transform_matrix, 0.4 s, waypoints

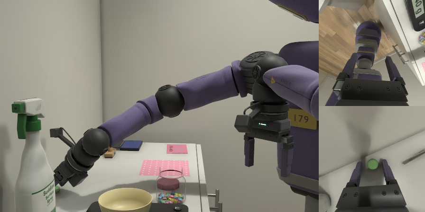R 457 -483 22, 31 -63 -71, -89 -45 0, 47. L 226 -27 142, 0 0 -100, 0 -100 0, 68. Camera 795 326 352, -64 -76 -15, -76 65 0
right matrix: 0.321 -0.893 0.314 0.457 -0.633 -0.449 -0.631 -0.483 0.705 0.004 -0.710 0.022; gripper: 0.047
left matrix: 1.000 0.001 -0.002 0.226 0.001 -1.000 0.002 -0.027 -0.002 -0.002 -1.000 0.142; gripper: 0.068

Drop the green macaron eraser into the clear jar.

right matrix: 0.320 -0.893 0.316 0.459 -0.632 -0.450 -0.631 -0.486 0.706 0.002 -0.709 0.017
left matrix: 1.000 0.001 -0.001 0.225 0.001 -1.000 0.001 -0.027 -0.001 -0.001 -1.000 0.142
